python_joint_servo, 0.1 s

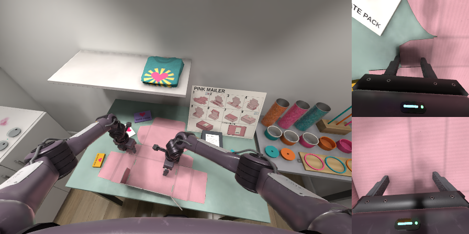R joints 41 3 -77 49 -49 -31 35, 441 55 16, 4 20 -98, 98 -21 0, 110. L joints 47 26 -68 35 -57 -18 68, 521 287 14, 0 -5 -100, -29 -96 5, 52. Torso joints 930. Base. Camera 126 2 835, 62 1 -78, 2 -100 0
right.servo_j([0.719, 0.046, -1.343, 0.853, -0.858, -0.537, 0.613])
right.gripper.move(0.110)
left.servo_j([0.812, 0.452, -1.181, 0.613, -0.999, -0.314, 1.191])
left.gripper.move(0.052)
torso.move(0.930)
base.move(0.000, 0.000, 0.000)

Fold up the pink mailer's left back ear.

right.servo_j([0.707, 0.027, -1.361, 0.797, -0.819, -0.505, 0.574])
left.servo_j([0.764, 0.542, -1.208, 0.785, -0.917, -0.281, 1.241])
left.gripper.move(0.050)
